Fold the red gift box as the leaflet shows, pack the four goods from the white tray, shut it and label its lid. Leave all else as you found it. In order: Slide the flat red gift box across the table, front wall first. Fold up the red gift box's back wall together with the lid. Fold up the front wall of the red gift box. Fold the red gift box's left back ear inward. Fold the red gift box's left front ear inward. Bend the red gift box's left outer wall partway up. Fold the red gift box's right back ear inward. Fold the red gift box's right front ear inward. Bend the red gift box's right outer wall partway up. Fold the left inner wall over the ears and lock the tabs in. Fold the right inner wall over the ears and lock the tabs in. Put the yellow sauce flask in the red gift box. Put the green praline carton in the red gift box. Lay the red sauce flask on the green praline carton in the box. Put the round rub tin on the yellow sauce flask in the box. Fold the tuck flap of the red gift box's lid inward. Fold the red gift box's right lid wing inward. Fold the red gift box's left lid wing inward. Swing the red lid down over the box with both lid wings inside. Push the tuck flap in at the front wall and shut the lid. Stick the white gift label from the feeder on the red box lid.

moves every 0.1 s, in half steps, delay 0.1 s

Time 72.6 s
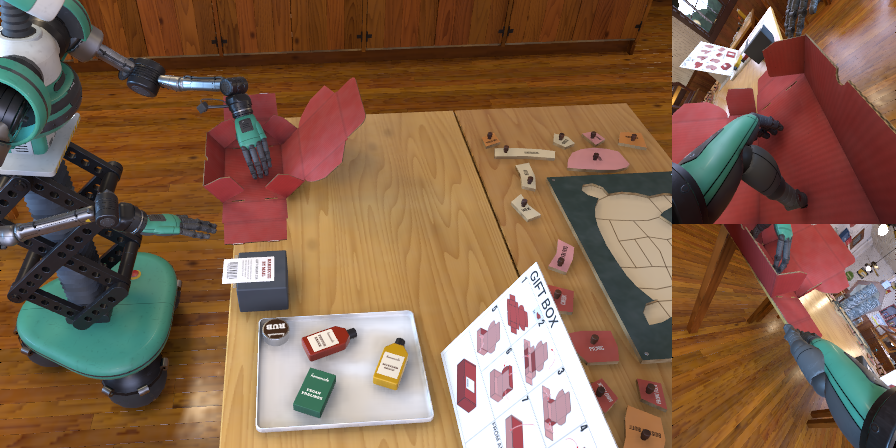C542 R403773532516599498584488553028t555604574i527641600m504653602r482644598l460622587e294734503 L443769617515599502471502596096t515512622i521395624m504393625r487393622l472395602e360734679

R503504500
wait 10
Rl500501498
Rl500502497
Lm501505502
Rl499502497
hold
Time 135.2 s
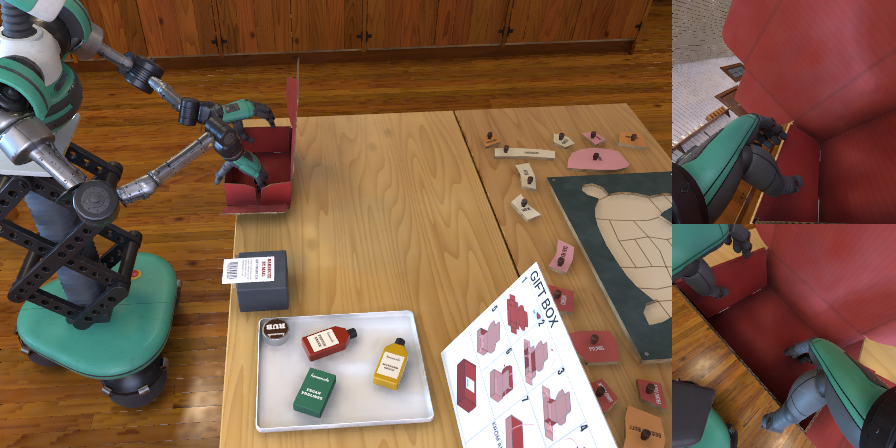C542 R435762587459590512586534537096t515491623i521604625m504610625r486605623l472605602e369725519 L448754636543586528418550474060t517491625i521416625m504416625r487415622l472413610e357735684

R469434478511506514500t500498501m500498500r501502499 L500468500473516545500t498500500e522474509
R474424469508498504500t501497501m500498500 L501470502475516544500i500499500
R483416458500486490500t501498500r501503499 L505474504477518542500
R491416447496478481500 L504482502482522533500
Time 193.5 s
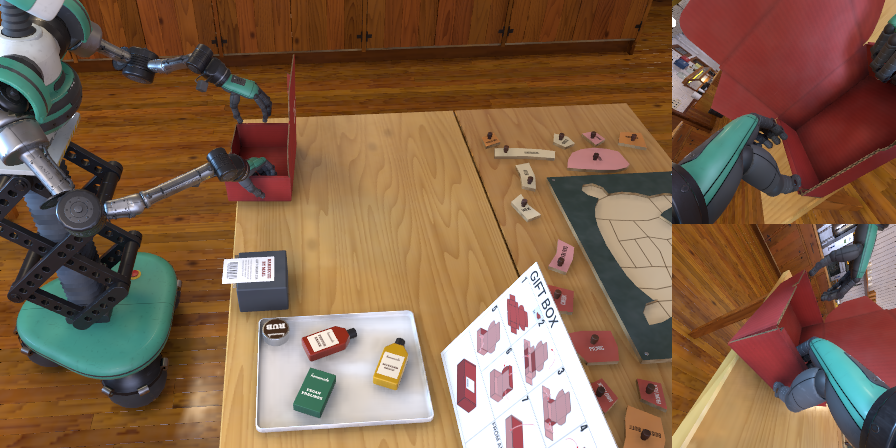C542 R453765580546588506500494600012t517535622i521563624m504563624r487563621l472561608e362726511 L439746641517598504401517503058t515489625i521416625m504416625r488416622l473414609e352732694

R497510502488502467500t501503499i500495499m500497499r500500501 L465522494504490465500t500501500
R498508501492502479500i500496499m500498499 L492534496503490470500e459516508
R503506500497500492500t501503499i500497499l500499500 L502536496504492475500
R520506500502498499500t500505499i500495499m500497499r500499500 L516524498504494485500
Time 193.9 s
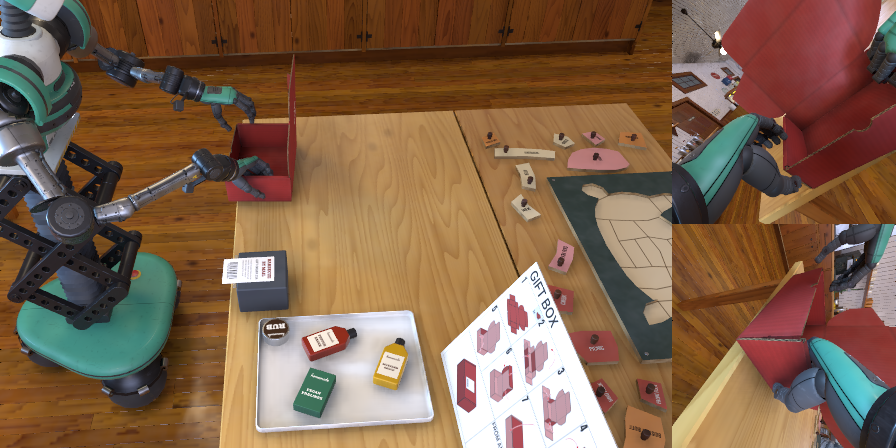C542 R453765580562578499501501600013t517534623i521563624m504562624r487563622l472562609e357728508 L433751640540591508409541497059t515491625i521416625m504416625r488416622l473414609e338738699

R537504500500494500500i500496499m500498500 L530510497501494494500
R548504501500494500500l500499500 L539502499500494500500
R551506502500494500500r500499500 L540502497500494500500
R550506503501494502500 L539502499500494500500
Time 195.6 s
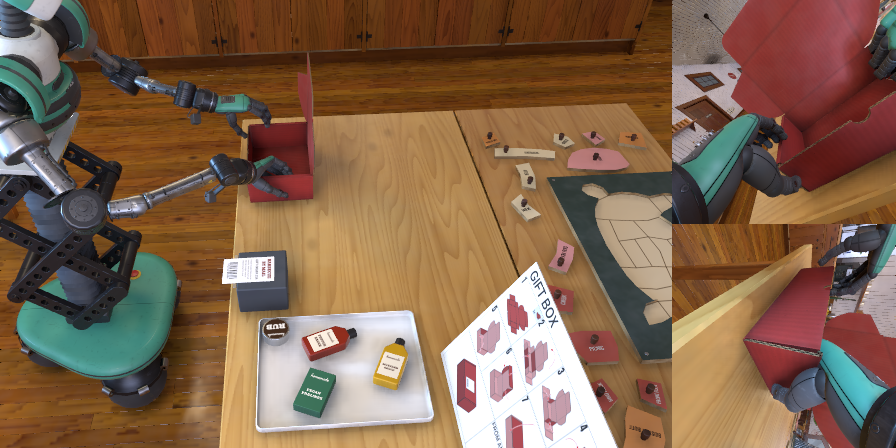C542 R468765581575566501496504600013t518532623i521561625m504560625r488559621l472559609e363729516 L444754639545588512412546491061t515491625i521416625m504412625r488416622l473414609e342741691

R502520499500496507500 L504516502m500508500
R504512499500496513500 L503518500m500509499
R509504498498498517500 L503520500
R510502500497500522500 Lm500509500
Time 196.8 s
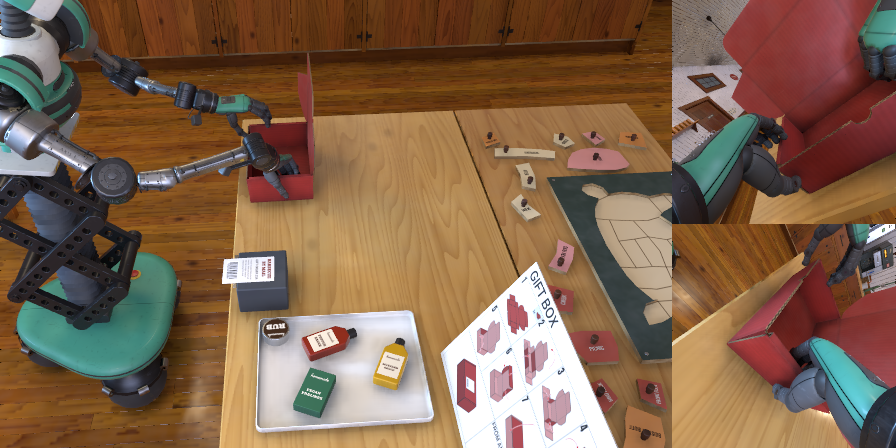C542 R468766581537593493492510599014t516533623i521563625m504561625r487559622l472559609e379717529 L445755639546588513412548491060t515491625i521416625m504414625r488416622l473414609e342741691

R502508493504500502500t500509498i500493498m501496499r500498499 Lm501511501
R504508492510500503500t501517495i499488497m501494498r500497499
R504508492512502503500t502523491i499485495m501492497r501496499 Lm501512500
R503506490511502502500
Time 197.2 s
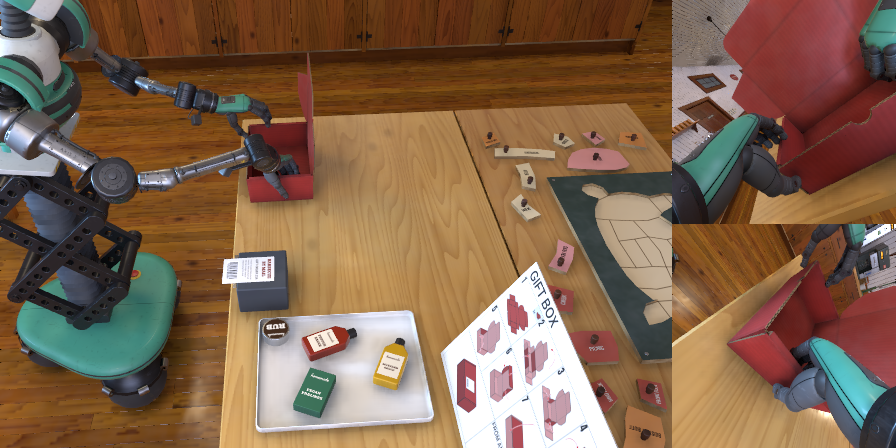C542 R468765581536593497491507599013t516534623i521562625m504561625r487559621l472559609e379717529 L445754639546588513413548491060t515491625i521416625m504415626r488416622l473414609e342741691

R504506492511502502500t502522492i500485495m500491497r501495498l500498500
R502504496514500502500m500493498r500495498
R502504496514500502500r500494498
R504504495514502502500t503519492i499488495m500493497l501497499
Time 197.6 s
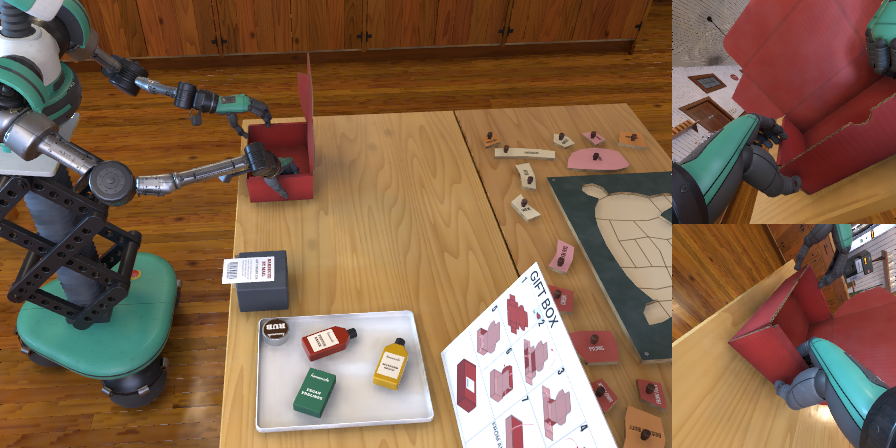C542 R468766580536593504492499600004t515539622i521558624m504558625r488558621l472558610e378719528 L445754639547588513413548491060t515491625i521416625m504415626r488416622l473414609e342741691

R504504495514502502500
R504504495511502502500
R504502495508502501500
Lm501512499
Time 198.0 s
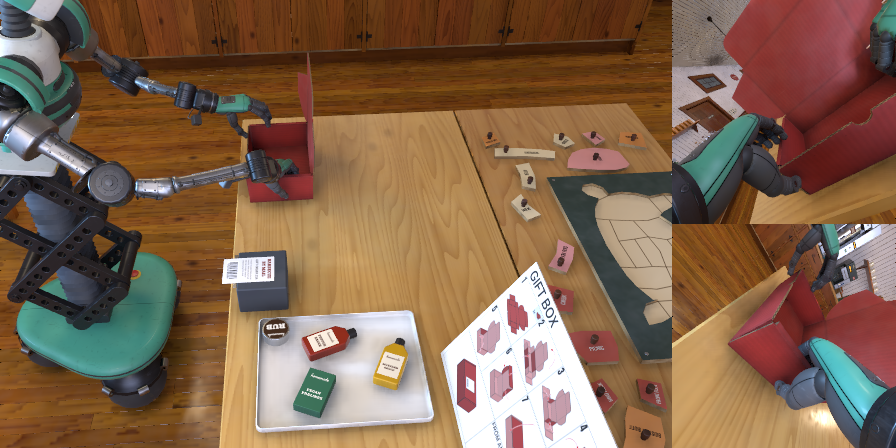C542 R468766580535593512492490599004t515539622i521557624m504558625r487559622l472559610e377720528 L445754639547588513413548491060t515491625i521416625m504415626r488416622l473414609e342741691

hold
hold
R502504499497504482500t503514495i499491497r501493497
R500506500492504466500t503510496i499493497m500494497l501496499e461528454
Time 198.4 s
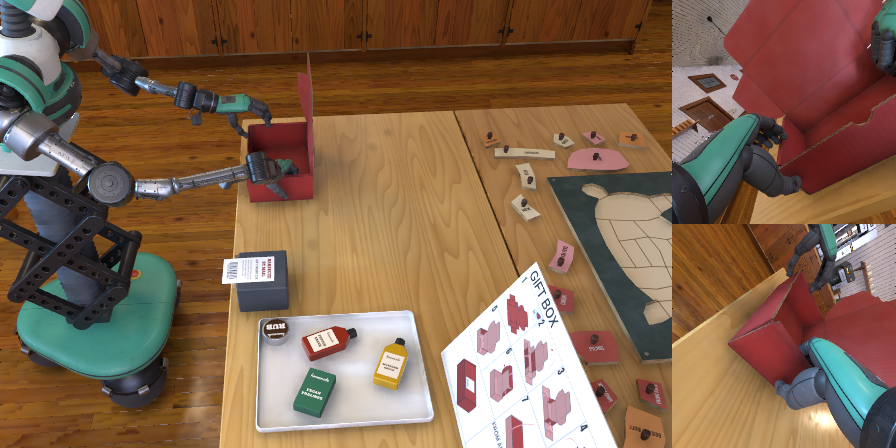C542 R468766580535593513491489599004t515539622i521557624m504558625r487559622l472560610e377720528 L445754639547588513413548491060t515491625i521416625m504415625r488416622l473414609e342741691

R497508500492504459500t502508498i500494498m500495498r501494497
R497508500492504459500t502507498i500495498r501494498
R497508500490504460500t501506499m501496498r500496498
R497510500491504464500t501506498i500496499l500499500 Lm500512499
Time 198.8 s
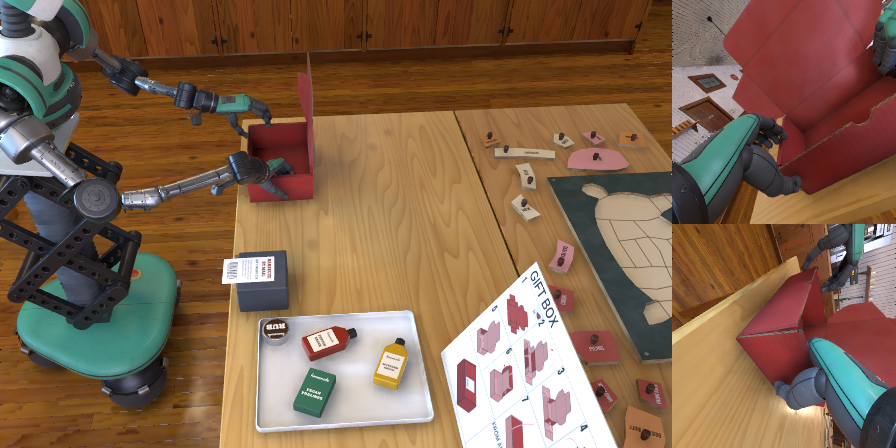C542 R468766580558581506492498600005t516538623i521557624m504558625r488558621l472558609e369725520 L445754639547588513413548491060t515491625i521416625m504415625r488416622l473414609e342741691

R499516498496502471500t501507498m500496498
R499526498499500478500t500507498r500498499
R498536497501498482500t498509498m500497500r500500501l500499500
R496544495501498482500t498509497
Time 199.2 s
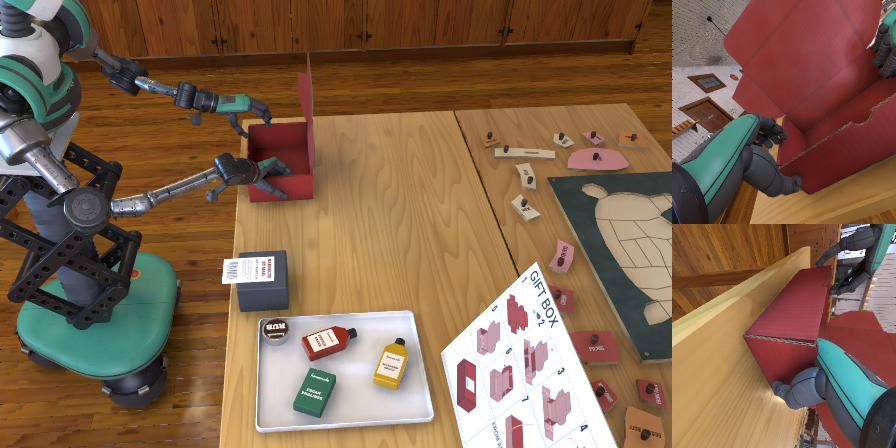C542 R468765580572570501495504600005t518536624i521557624m504557624r487556621l473557609e364728516 L445754639547588513413548491060t515491625i521416625m504415625r488416622l473414609e342741691

hold
R498544494499496486500m500498499r500499500l500499500 Lm500513498
R498544494r500498499
hold
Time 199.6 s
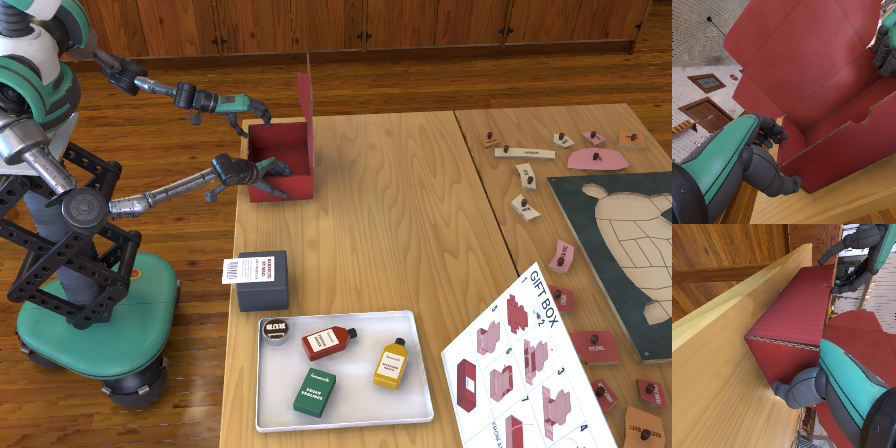C542 R468765580573568500496505600005t518536624i521557624m504557625r487557622l473556609e364729516 L444754639547588513413548491060t515491625i521416625m504414625r488416622l473414609e342741691

R498542494502494486500t499506498i500498499m500498499 L500514503499502508500t500502500i500497500m500511499r500497500l500498500
R499538496503494490500t500502500i500499500m500499500r501500500 L491480512504512515500
R499532496502494496500t500499500i500501500m500501500r500501500l500501500 L481442524507524522500l500498500e512458553
R500524497502494499500t500499500i500501500m500502500r500502500l500502500 L462426543509534526500m500505499e503440580
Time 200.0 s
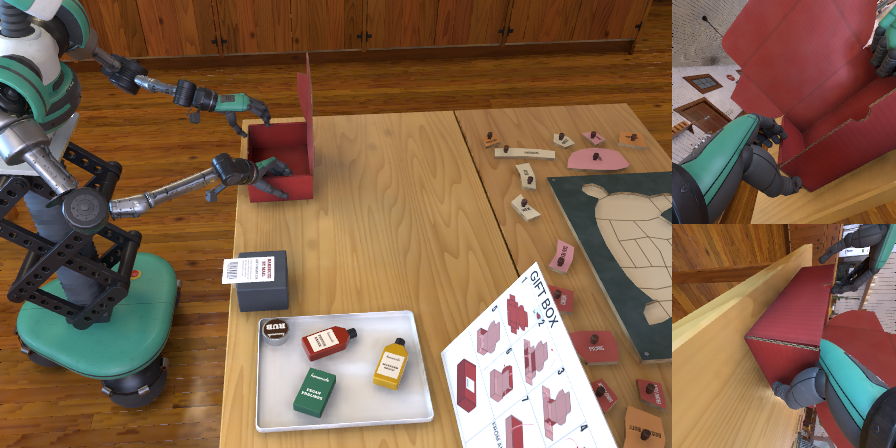C542 R468766580572569500496504600006t517535624i521557624m504557625r487556621l473555609e364729516 L443753640544589512411544495060t515492625i521414626m504419625r488413622l473411609e342740693

R502514499501496502500t501498500i500502500m500502500r500503500l500503500 L443434557513540528500m500492501e479430596
R504508499501498504500t501498500i500503500m500503500r500503500l500503500 L430450567513542528500m500490501e461422599
R506494501500498507500t500495500i500506500m500507500r500507500l500507500 L427456569513542528500m500491501
R498460501502500523500t499489500i500512500m500513500r500513500l500515500 L425462571513542528500m500496500
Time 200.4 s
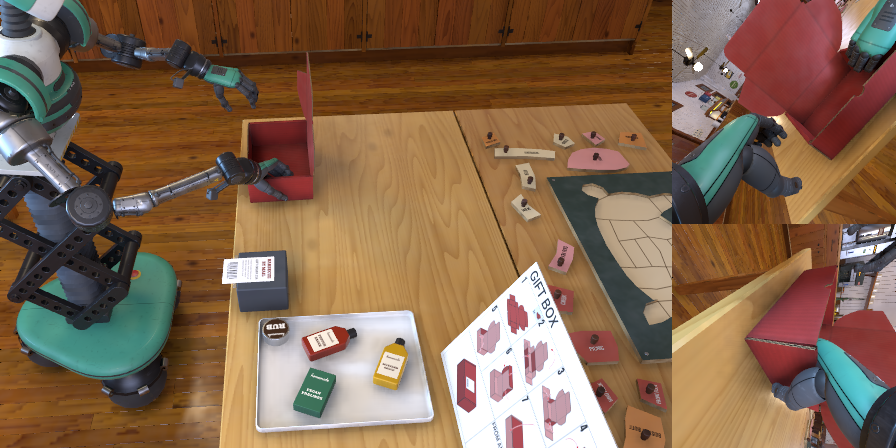C542 R468767580567574501494505600011t518533624i521559625m504559625r487559621l473558609e366727517 L432740651530595510406527522062t515493625i521413625m504417625r488413622l473411609e339726711

R490422500504504539500t498484500i500516501m500514500r500517500l500518500 L423460570513542528500
R486402498503506548500t498482500i500518501m500516500r500512501l499517500 L421460571513542528500
R479406496501508549500t499484500i500515500m500515500r500514500l500517499 L426464565512538526500
R461428481504518535500m500511500r500511500 L453476540506524518500
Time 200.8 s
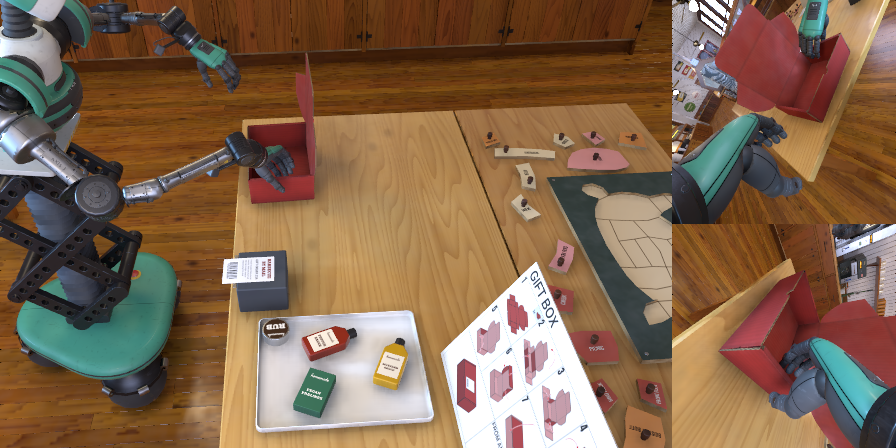C542 R466754580546589501495502600044t516517624i521577625m504576625r487576622l472578610e373720519 L416732666515598513414507551064t515493625i521413625m504414625r488413622l473411609e327705727

R444454465503530520500
R431470451503538510500i500502500l500501500 L497498500500502503500
R429470451503540508500 L499500498
R427472452503538508500e441490424
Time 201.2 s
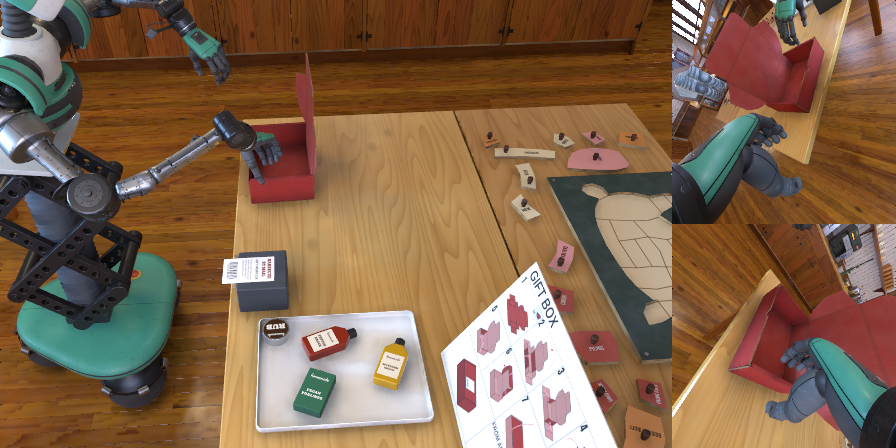C542 R454742574529596496513500599064t515507624i521586625m504587625r487587622l473589609e370717511 L410729671510598514420499560064t515493625i521413625m504414625r488413622l473411609e322696731

R427470452502538509500
R427472452502540509500
R427472452504540509500
R429472451504540509500
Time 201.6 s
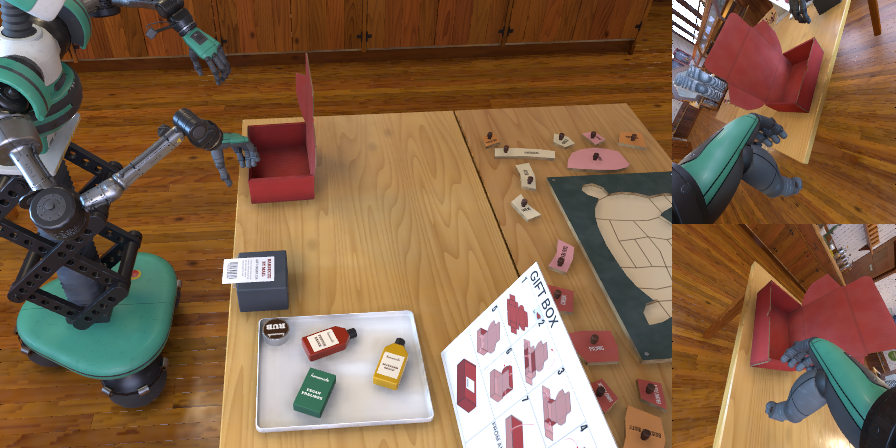C542 R439736563522597491541499591065t515507624i521587625m504587625r487587622l473589609e357714496 L410729671509599514420499560064t515493625i521413625m504414625r488413622l473411609e322696731

R429470451502540509500
R429472451502540509500 L500500500
R433474453502536509500
R457482469502522506500
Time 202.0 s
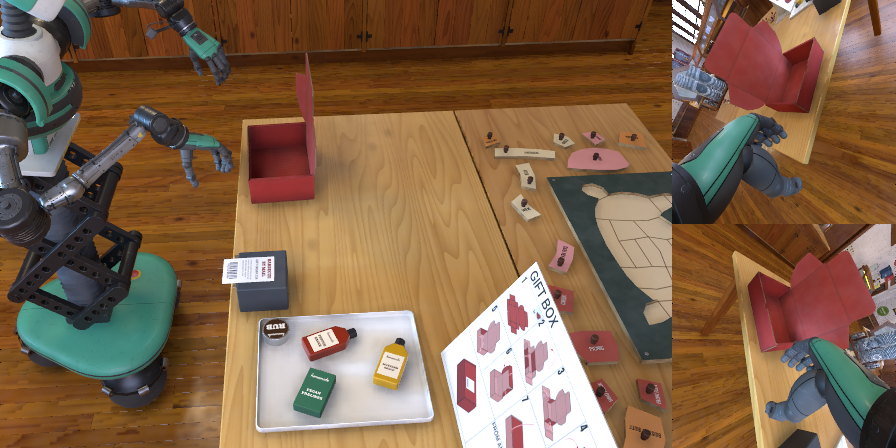C542 R423730553514598488565500576065t515507624i521587625m504587625r487587622l473589609e343704484 L410729671509599514420499560064t515493625i521413625m504414625r488413622l473411609e322696731

hold
hold
hold
hold
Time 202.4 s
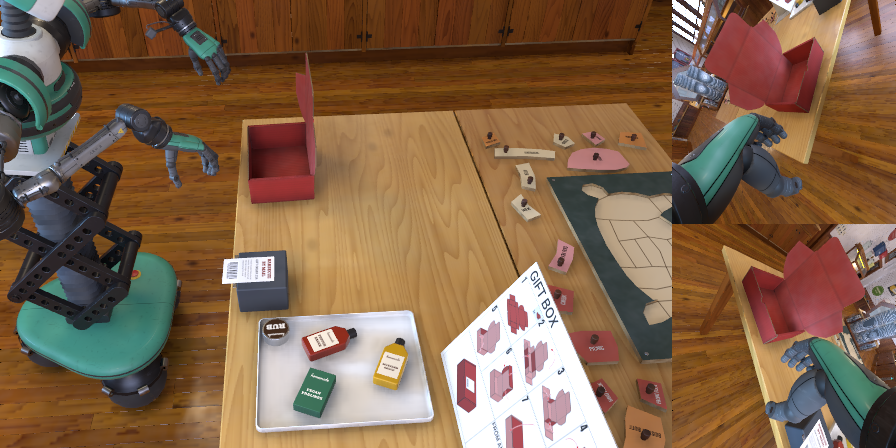C542 R417728549510599487572501569065t515507624i521587625m504587625r487587622l473589609e337696480 L410729671509599514420499560064t515493625i521413625m504414625r488413622l473411609e322696731

hold
R497498500
R496498498 L500498500
L500498500
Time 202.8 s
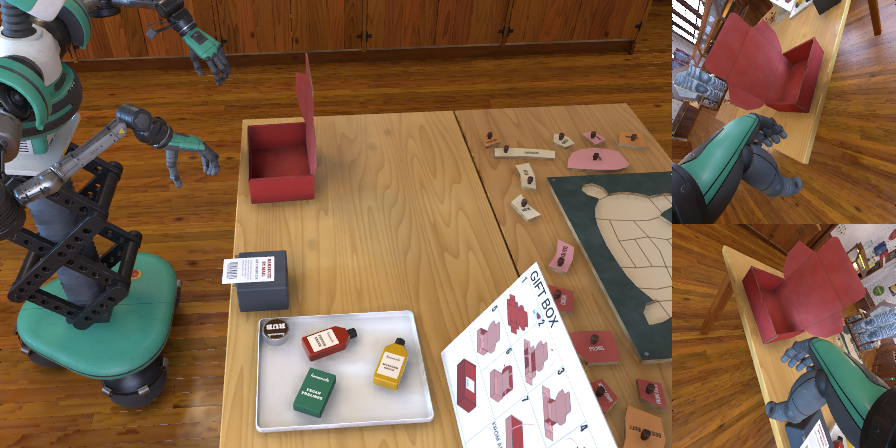C542 R417728549510599487572501569065t515507624i521587625m504587625r487587622l473589609e337696479 L410729671509599514420499560064t515493625i521413625m504414625r488413622l473411609e322696731

hold
hold
B501498499
B503494498
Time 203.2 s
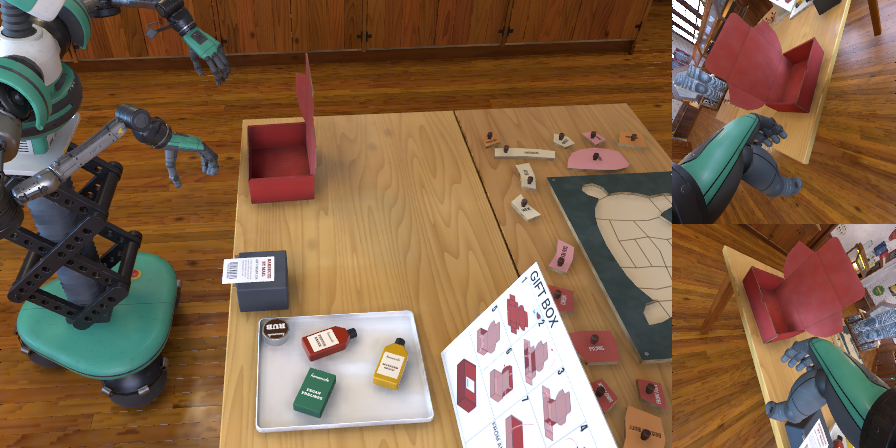C542 R417728549510599487572502569065t515507624i521587625m504587625r487587622l473589609e336695479 L410728671509599514420499560064t515493625i521413625m504414625r488413622l473411609e322696731

B506488496
B509481493
B513474490
B516468488
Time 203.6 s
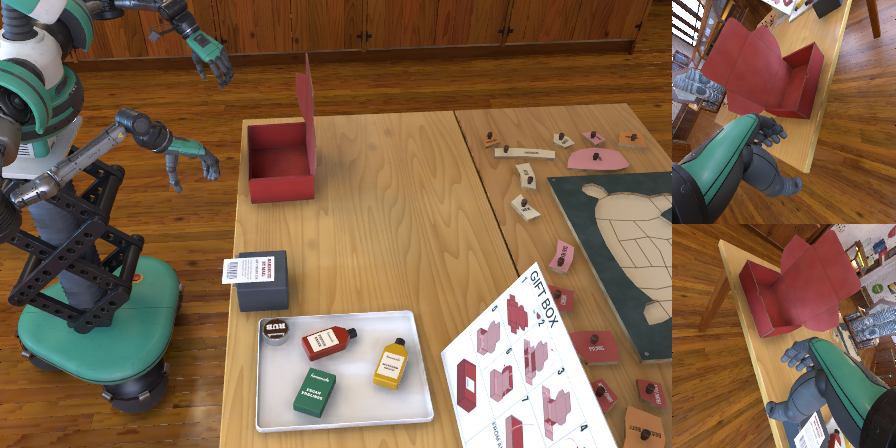C542 R419728542510599487573502568065t515507624i521587625m504587625r487587622l473589609e337695475 L414728664510599514421499561064t515493625i521413625m504414625r488413622l473411609e326696726

B519463487
B521457485
B523452483
B525447480
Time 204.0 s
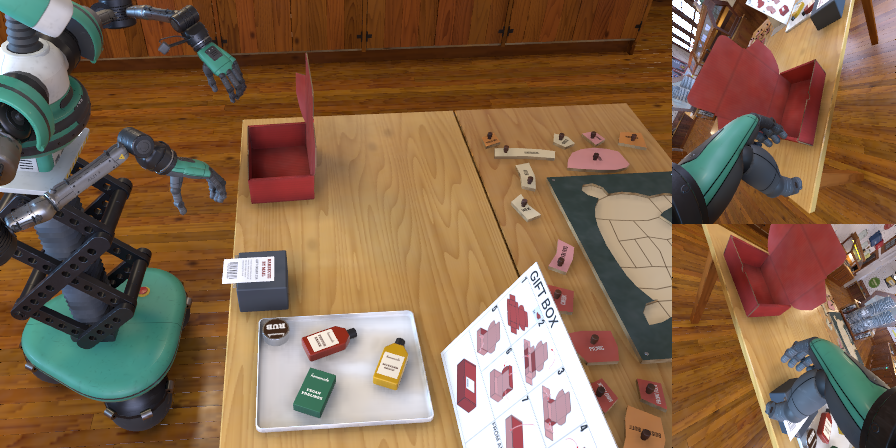C542 R426728518509599486577502564065t515507624i521587625m504587625r487587622l473589609e342695453 L427729640510599514424499565064t515493625i521413625m504414625r488413622l473411609e343696705

B527444479
B529440478
B530437477
B531435476
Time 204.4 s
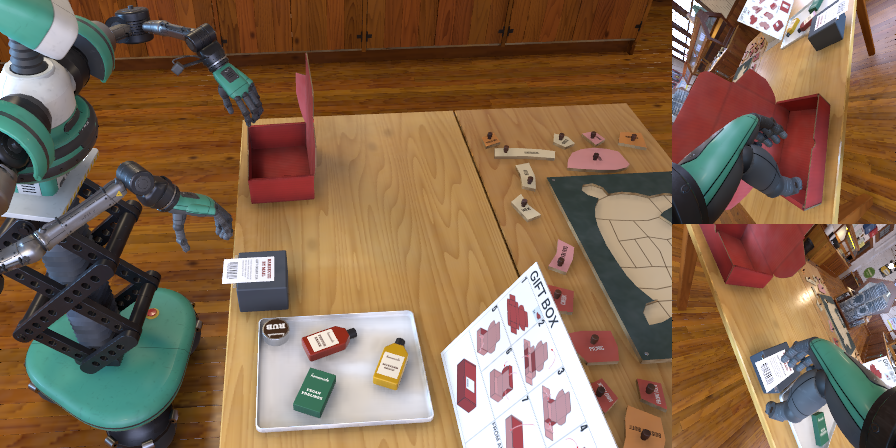C542 R433728490508599486580502560065t515507624i521587625m504587625r487587622l473589609e344695434 L440728612511599513428499569064t515493625i521413625m504414625r488413622l473411609e357696685

B532434476
B532433476
B532432476
B532433476
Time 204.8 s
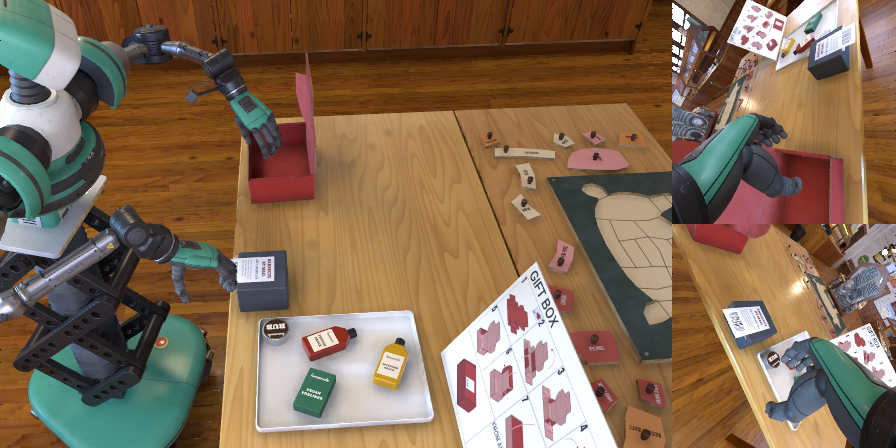C542 R439728453507599486584502554065t515507624i521587625m504587625r487587622l473589609e347695404 L455728575512599512433499574064t515493625i521413625m504414625r488413622l473411609e377696654

B531434476
B530436476
B529439478
B528443479
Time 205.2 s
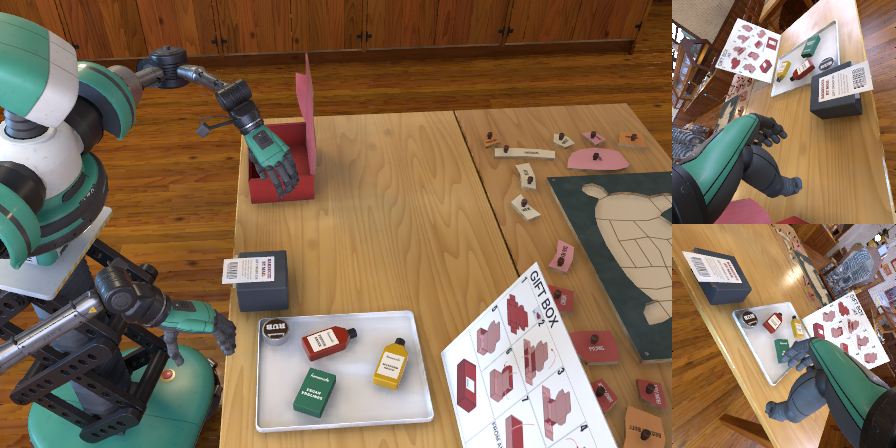C542 R442728417506599485588502548065t515507624i521587625m504587625r487587622l473589609e347695374 L467728537513599512438499578064t515493625i521413625m504414625r488413622l473411609e395696621

B526446480
B524450482
B522455484
B520460485
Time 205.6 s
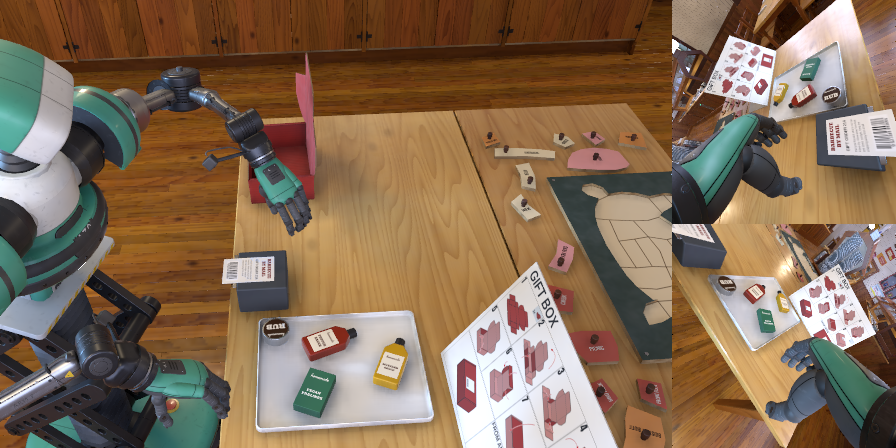C542 R443728387505599485590501543065t515507624i521587625m504587625r487587622l473589609e345695349 L474728506513598511442499582064t515493625i521413625m504414625r488413622l473411609e408696593

B517466487
B514472490
B510479493
B507485495
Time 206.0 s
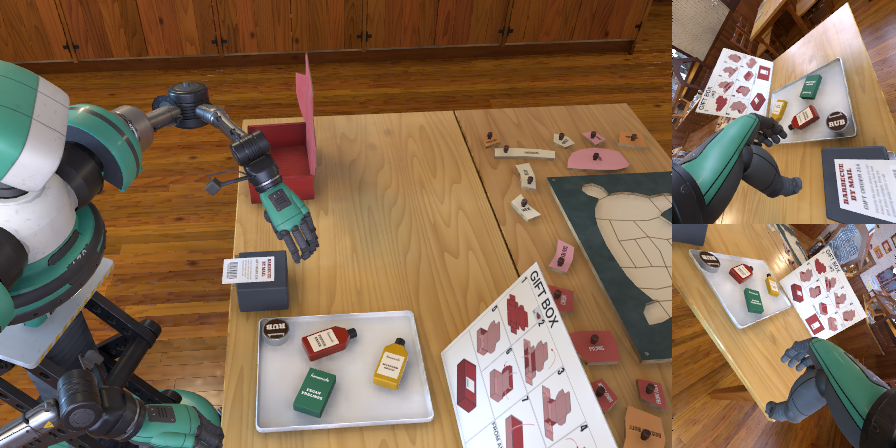C542 R443728369505599485592501540065t515507624i521587625m504587625r487587622l473589609e344695333 L478728487514598511445499584064t515493625i521413625m504414625r488413622l473411609e416696575

B504492497
hold
hold
hold
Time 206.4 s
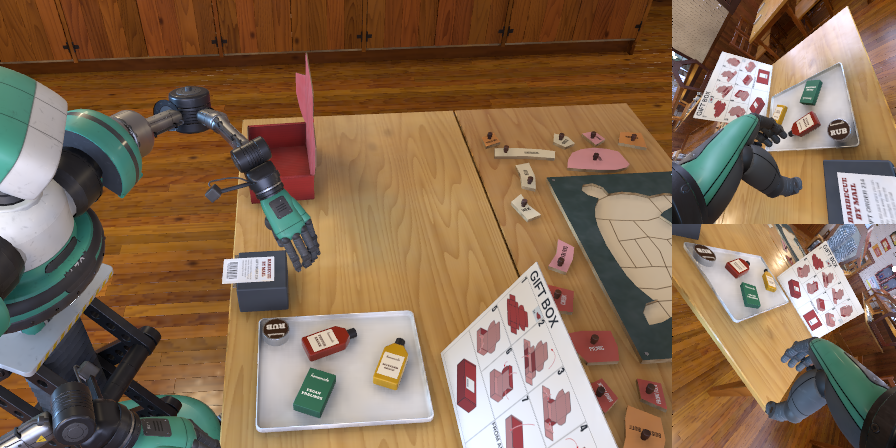C542 R443728365505599485592501539065t515507624i521587625m504587625r487587622l473589609e343695329 L479728483514598510446499584064t515493625i521413625m504414625r488413622l473411609e418696570

hold
hold
Rt500499500i500501500m500501500r500501500l500501500 L534510472500488500500
Ri500502500m500502500r500502500l500502500 L567520445500476500500
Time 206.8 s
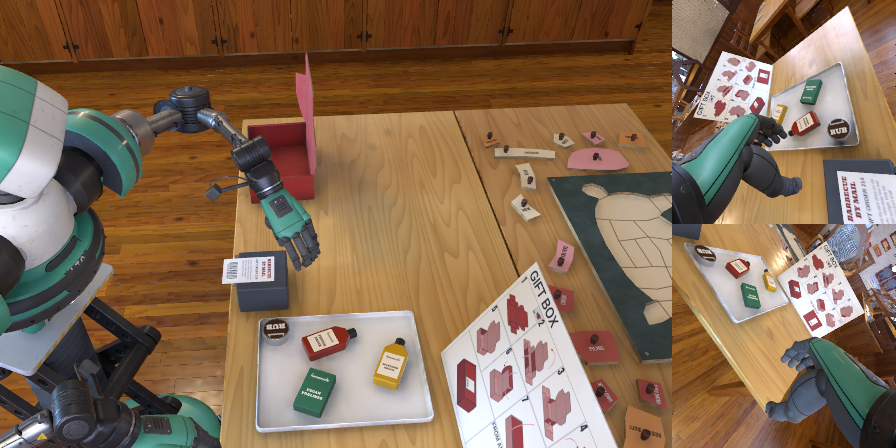C542 R443728366505599485592501539065t515507624i521587625m504587625r487587622l473589609e343695329 L479728483514598511445499584064t515493625i521413625m504414625r488413622l473411609e418696570

L585524427500472500500
L587524423500470497500
Rt500499500 L584524422500470497500
L582524426500470497500
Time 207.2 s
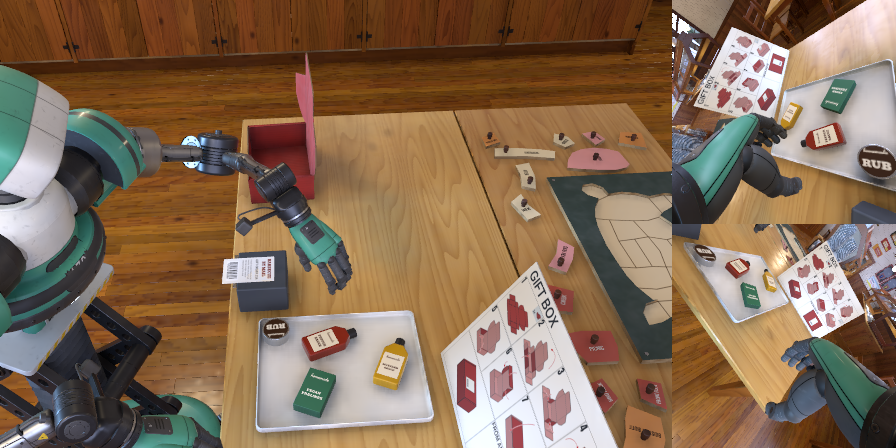C542 R443728366505599485592502539067t515506624i521588625m504588625r487589622l473590609e343696329 L497734468511599513429499571064t515493625i521413625m504414625r488413622l473411609e433714550

L583528428500470497500
L585532427500468497500
L583536428500468497500
L582540429500470497500
